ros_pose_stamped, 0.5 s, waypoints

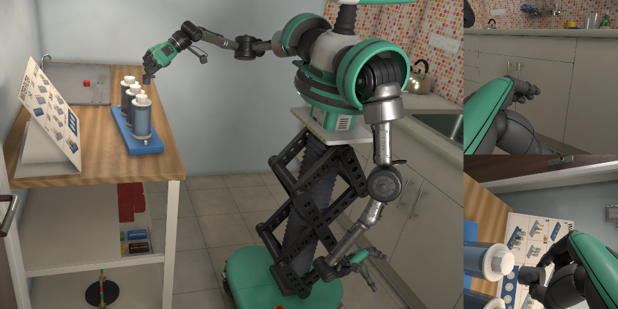R 579 -278 1106, 54 -36 -76, 56 83 1, 10, tips 13 29 124, 15 65 125, 7 45 63, -10 43 56, -22 42 51. L -112 351 651, -77 31 -55, 60 63 -48, 96, tips 15 12 123, 21 -106 124, 4 -106 125, -13 -107 122, -28 -104 102. Base. Camera 743 1071 1532, -32 -82 -47, -95 30 12
right_pose: {position: {x: 0.5786, y: -0.2777, z: 1.1055}, orientation: {x: 0.274, y: 0.898, z: -0.098, w: 0.331}}
right_gripper: {position: 0.0102}
right_thumb: {thumb_x: 0.0134, thumb_y: 0.0295, thumb_z: 0.1237}
right_index: {index_x: 0.0150, index_y: 0.0645, index_z: 0.1253}
right_middle: {middle_x: 0.0065, middle_y: 0.0447, middle_z: 0.0626}
right_ring: {ring_x: -0.0101, ring_y: 0.0427, ring_z: 0.0557}
right_little: {little_x: -0.0219, little_y: 0.0419, little_z: 0.0511}
left_pose: {position: {x: -0.1117, y: 0.3510, z: 0.6510}, orientation: {x: -0.424, y: -0.772, z: 0.055, w: 0.470}}
left_gripper: {position: 0.0960}
left_thumb: {thumb_x: 0.0151, thumb_y: 0.0120, thumb_z: 0.1231}
left_index: {index_x: 0.0211, index_y: -0.1057, index_z: 0.1242}
left_middle: {middle_x: 0.0040, middle_y: -0.1062, middle_z: 0.1253}
left_ring: {ring_x: -0.0125, ring_y: -0.1069, ring_z: 0.1215}
left_little: {little_x: -0.0281, little_y: -0.1044, little_z: 0.1022}
base: {forward: 0.0000, left: 0.0000, turn_left: 0.000}

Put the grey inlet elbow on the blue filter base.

right_pose: {position: {x: 0.5789, y: -0.2796, z: 1.1060}, orientation: {x: 0.275, y: 0.897, z: -0.096, w: 0.333}}
right_gripper: {position: 0.0000}
right_thumb: {thumb_x: 0.0195, thumb_y: 0.0693, thumb_z: 0.1038}
right_index: {index_x: 0.0243, index_y: 0.0222, index_z: 0.1013}
right_middle: {middle_x: 0.0065, middle_y: 0.0447, middle_z: 0.0625}
right_ring: {ring_x: -0.0095, ring_y: 0.0414, ring_z: 0.0566}
right_little: {little_x: -0.0213, little_y: 0.0409, little_z: 0.0518}
left_pose: {position: {x: -0.1117, y: 0.3503, z: 0.6515}, orientation: {x: -0.425, y: -0.770, z: 0.057, w: 0.473}}
base: {forward: 0.0000, left: 0.0115, turn_left: -0.008}
